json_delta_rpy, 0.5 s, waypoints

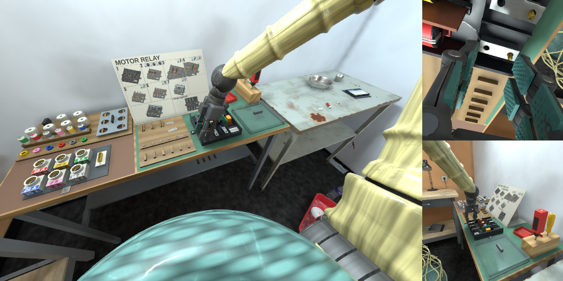R 557 -79 60, -6 36 -93, -99 -15 0, 41. Camera 127 -18 482, 66 -15 -74, -22 -98 0

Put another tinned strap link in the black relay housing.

{"arm": {"position": {"x": 0.0, "y": 0.5, "z": -1.3}, "rotation": {"roll": 0.1, "pitch": 0.0, "yaw": 0.0}, "grip": 0.50}}
